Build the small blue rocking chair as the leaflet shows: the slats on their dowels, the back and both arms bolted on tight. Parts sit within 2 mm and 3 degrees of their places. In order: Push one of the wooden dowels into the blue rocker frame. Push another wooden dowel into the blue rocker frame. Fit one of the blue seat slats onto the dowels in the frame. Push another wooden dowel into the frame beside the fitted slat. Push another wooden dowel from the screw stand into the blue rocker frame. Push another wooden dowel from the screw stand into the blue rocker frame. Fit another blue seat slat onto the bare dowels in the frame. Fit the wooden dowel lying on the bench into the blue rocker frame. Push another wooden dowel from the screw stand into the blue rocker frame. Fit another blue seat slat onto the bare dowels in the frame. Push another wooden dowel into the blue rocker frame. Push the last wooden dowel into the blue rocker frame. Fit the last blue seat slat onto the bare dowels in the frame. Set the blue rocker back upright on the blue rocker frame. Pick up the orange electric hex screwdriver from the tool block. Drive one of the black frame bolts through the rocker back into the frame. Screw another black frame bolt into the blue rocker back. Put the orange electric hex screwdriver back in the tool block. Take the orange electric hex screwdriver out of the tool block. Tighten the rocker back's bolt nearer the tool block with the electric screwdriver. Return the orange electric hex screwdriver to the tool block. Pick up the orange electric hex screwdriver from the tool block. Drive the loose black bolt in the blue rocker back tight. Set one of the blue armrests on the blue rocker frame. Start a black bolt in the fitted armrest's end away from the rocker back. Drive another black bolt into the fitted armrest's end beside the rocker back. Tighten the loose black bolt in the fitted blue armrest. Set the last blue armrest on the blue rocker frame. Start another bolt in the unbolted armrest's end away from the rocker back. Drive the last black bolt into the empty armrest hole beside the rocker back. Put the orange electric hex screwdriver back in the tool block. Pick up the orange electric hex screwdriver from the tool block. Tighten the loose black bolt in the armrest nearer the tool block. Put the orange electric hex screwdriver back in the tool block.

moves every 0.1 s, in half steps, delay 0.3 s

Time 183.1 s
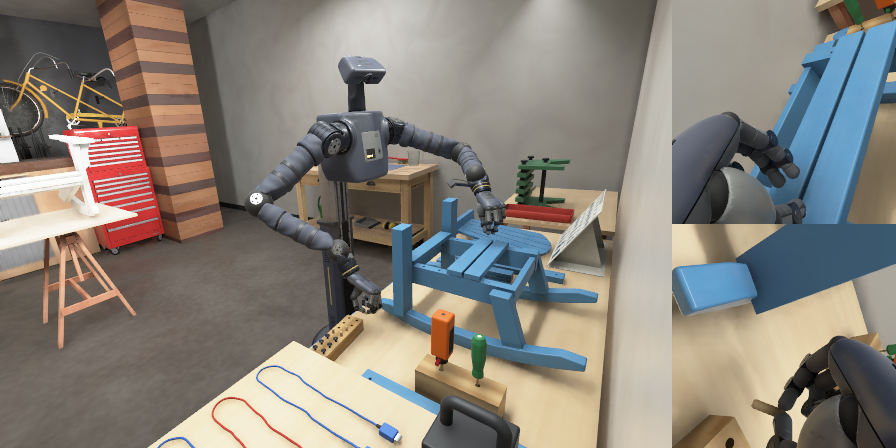C518 R512647475483591462596506472000t517535606i519553608m506544567r490541561l479540555e430565525 L626601521501599483492517598017t515469624i524438625m506437625r490460566l479461560e641545630

R483494500465506510500r500501498
R484494499465506510500m500501498
R484494499463506511500l500501499
R483494497463506511500e534534582
R483494497463506511500e537528576
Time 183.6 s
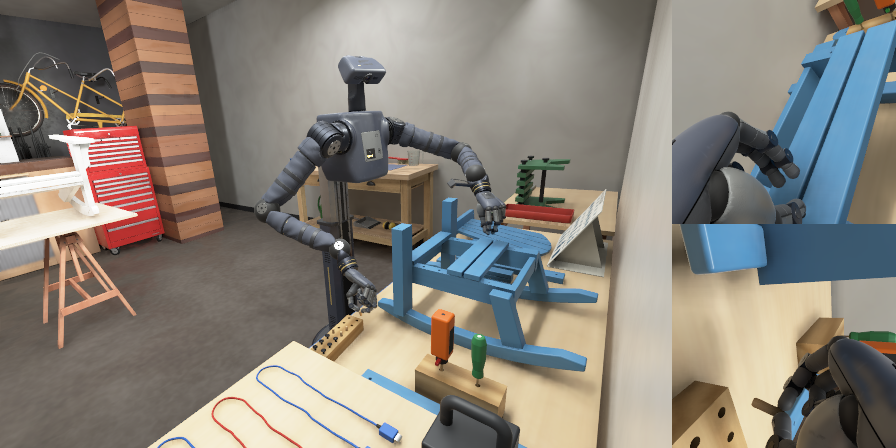C518 R507645474472573437593505464000t518535607i519553608m506544566r490542558l478541553e433576548 L626601521501599483492517598017t515469624i524438625m506437625r490460566l479461560e641545630

R483496497465506510500i500496498e541526569
R484500499465506510500e543522557
R489514500473504510500t500504498i500497498m500499501l501499501e535518530
R496532499486502506500t500503498m500499502r500499501
R500534497r500499502l501499502
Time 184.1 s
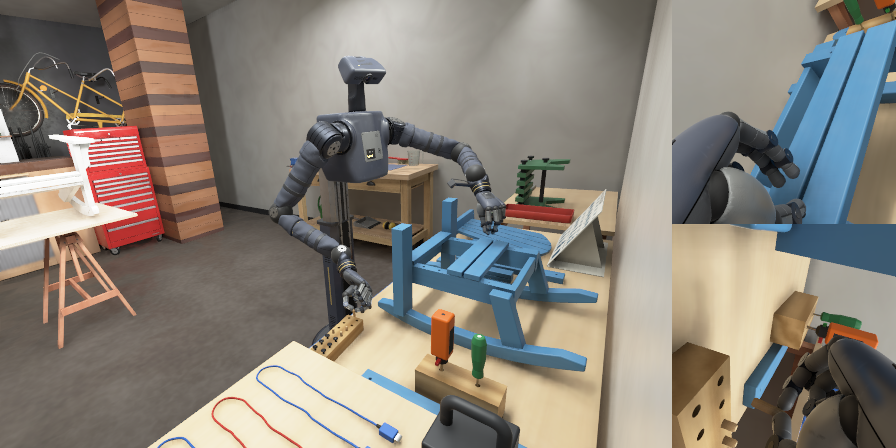C518 R502643473462546420591501458000t518535607i519553608m506545565r490542558l478541552e443584567 L626601521501599483492517598017t515469624i524438625m506437625r490460566l479461560e641546630

R500518497497500500500m500500502
hold
hold
hold
R497502503
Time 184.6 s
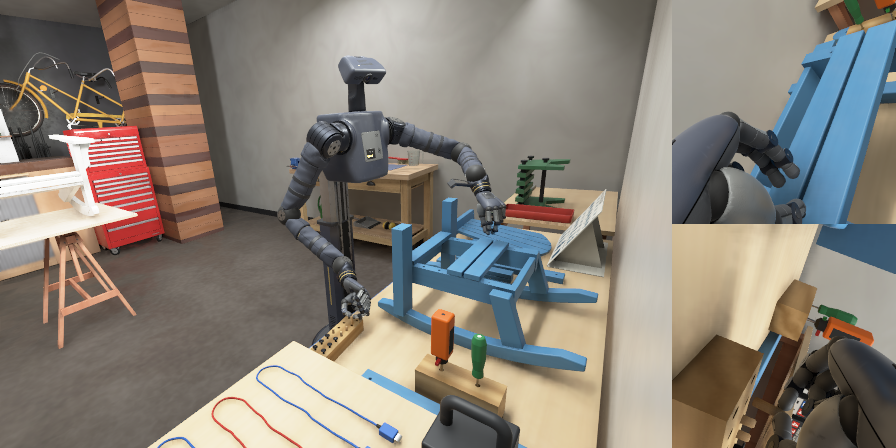C518 R501648472459537416590500456000t518535606i519553608m507544567r490541560l479540554e447586567 L626601520501599483492517598017t515469624i524438625m506437625r490460566l479461560e641545630

R496504504
R496506504
R497506503
R499506501
R500506500
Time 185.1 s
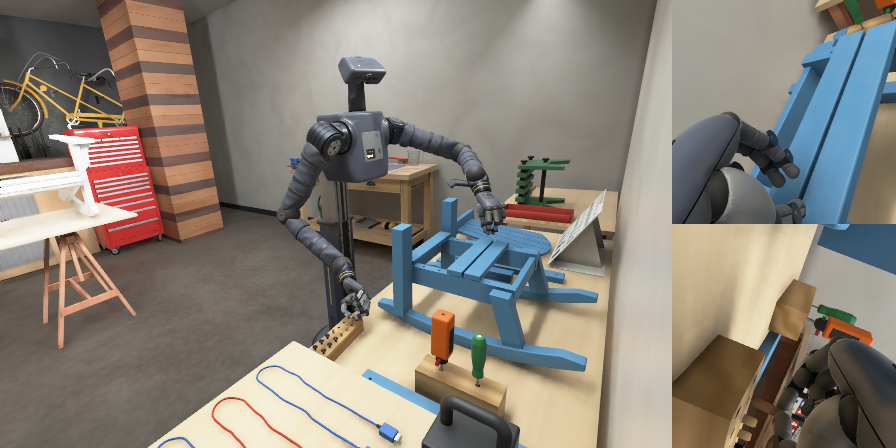C518 R501648473459537416590500456000t518535606i519553608m507544567r490542560l479540554e447586567 L626601521501599483492517598017t515469624i524438625m506437625r490460566l479461560e641545630

hold
hold
hold
R500496500
R500494500t501504498i501496498
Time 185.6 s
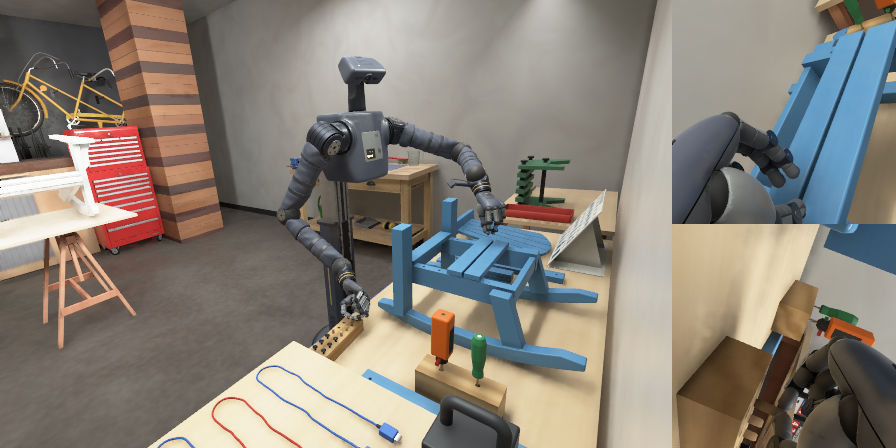C518 R500649473459536416590500456000t517535606i519553608m507544567r490542560l479540554e447586566 L626601521501599483492517598017t515469624i524438625m506437625r490460566l479461560e641545630

R500494500
R500496500
Ri500497498
Rt500504499
hold
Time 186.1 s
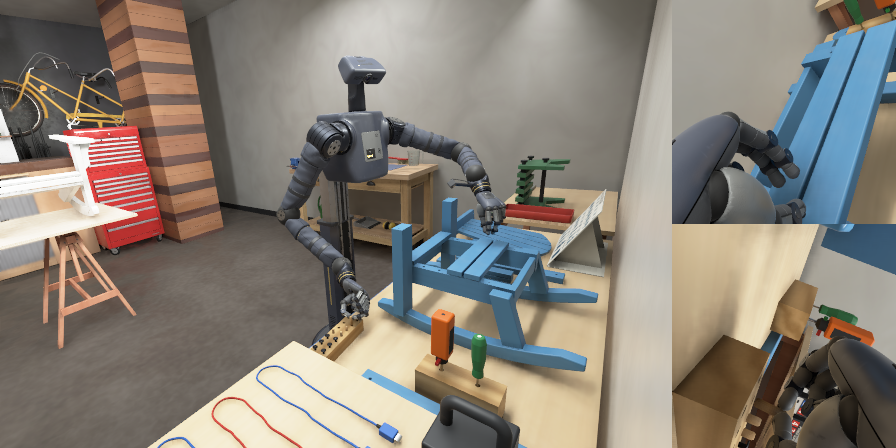C518 R500649473459537416590500456000t518535606i519553608m507544567r490542560l479540554e446586567 L626601521501599483492517598017t515469624i524438625m506437625r490460566l479461560e641545630

R501502496
R501504493
hold
hold
hold
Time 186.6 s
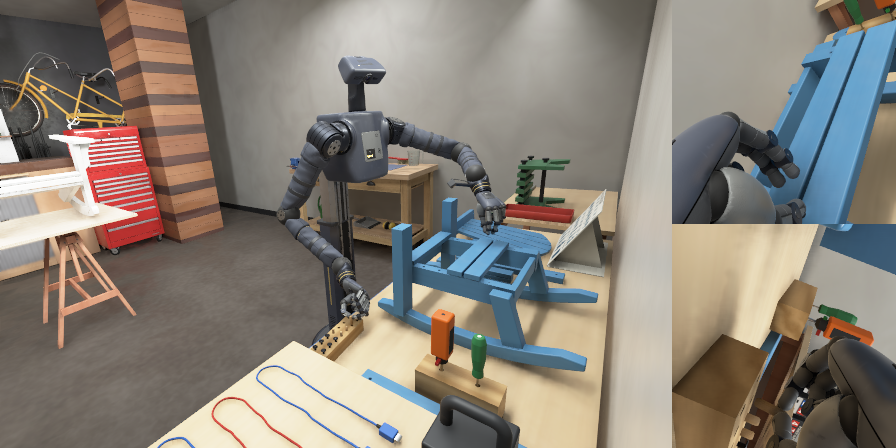C518 R501649472459537416590500456000t518535607i519553608m507544567r490542560l479540554e447586566 L626601521501599483492517598017t515469624i524438625m506437625r490460566l479461560e641545630

R499502501
R499504501
R500506500
R500506500
hold
hold
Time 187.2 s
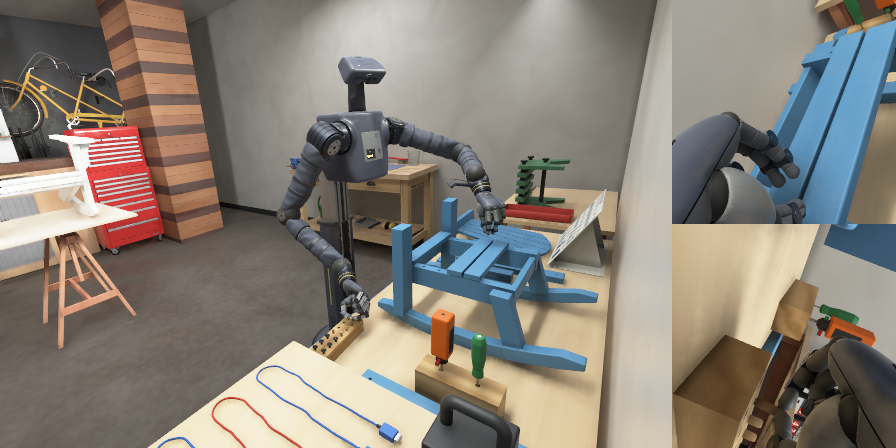C518 R500650472459537416590500456000t518535607i519553608m507544567r490542560l479540554e447586566 L626601521501599483492517598017t515469624i524438625m506437625r490460566l479461560e641545630

hold
R500502500
R500506500
R500508500
R500508500
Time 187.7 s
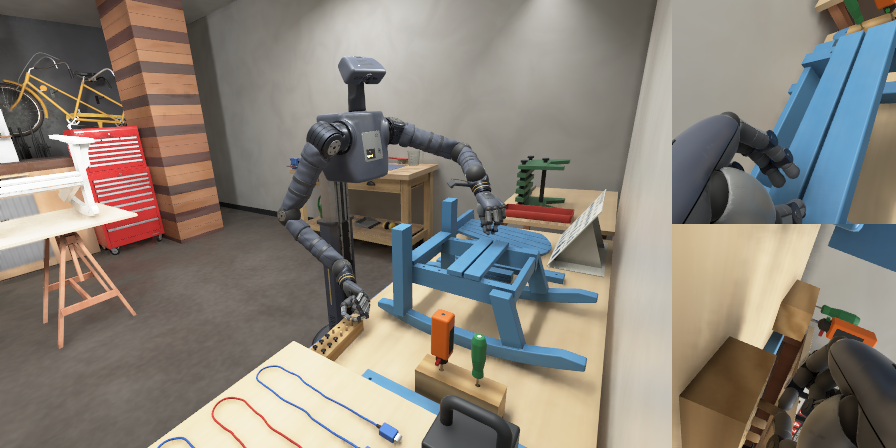C518 R500650472459537416590500456000t518535607i519553608m507544567r490542560l479540554e447586566 L626601521501599483492517598017t515469624i524438625m506437625r490460566l479461560e641545630

hold
hold
hold
Rt500502499i500498499
Rt500501500i500499500
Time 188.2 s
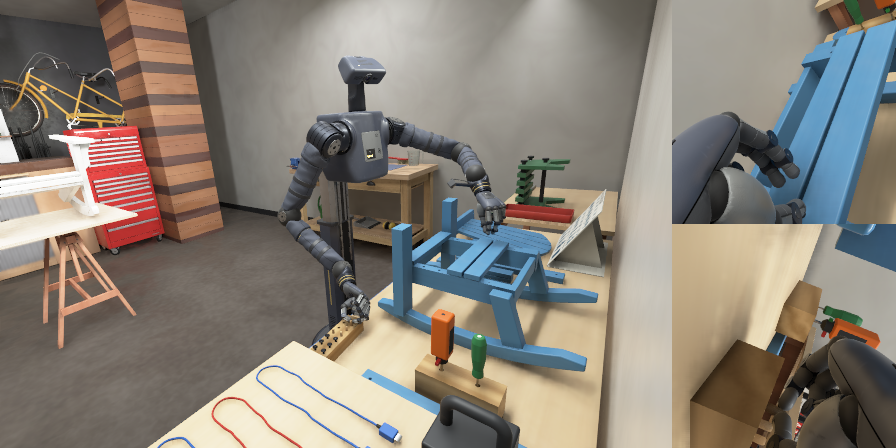C518 R500652472459537416590500456000t518535607i519553608m507544567r490542560l479540554e448586565 L626601521501599483492517598017t515469624i524438625m506437625r490460566l479461560e641545630

Rt500498500i500502500
Rt500497500i500503500
Rt500495500i499505500
Rt500494501i499510500m500500502r500500502l500500502
Rt500497500m500500505
Ri499505499m500500505
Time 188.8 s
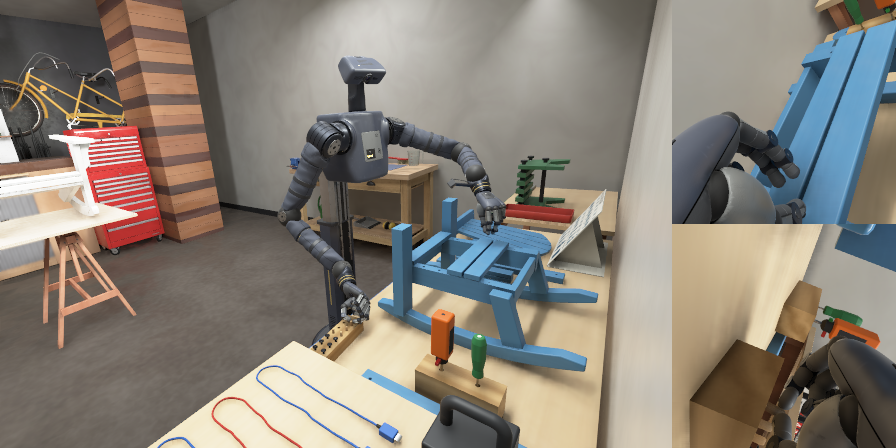C518 R500652472459537416590500456002t518533607i519555608m507544567r490542560l479540554e448586565 L626601521501599483492517598017t515469624i524438625m506437625r490460566l479461560e641545630

Rt500501499m500500504r500500502l500500502
Rr500500502
R501494501m500500502r500500502l500500502
R503480503r500500502
R504470507
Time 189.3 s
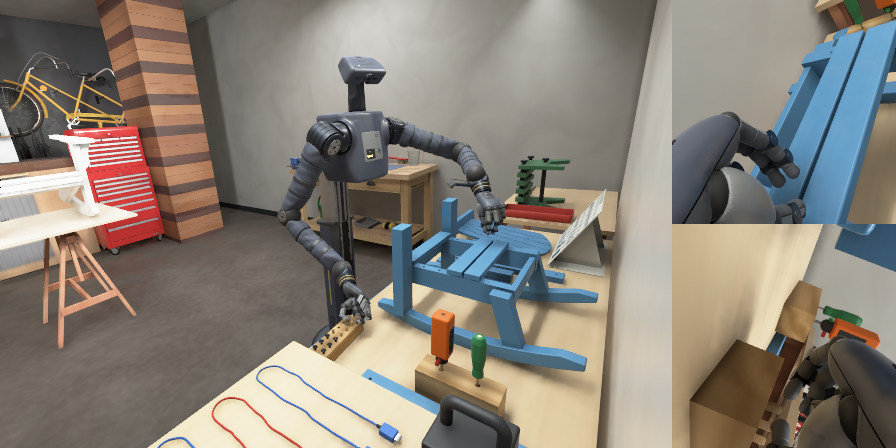C518 R500652472459537416590500456009t517530607i518564608m507544573r490541563l478540557e448586565 L626601521501599483492517598017t515469624i524438625m506437625r490460566l479461560e641545630

R506468514r500499501l501499501
R506472517r500499501
R509472517
R506480514
hold
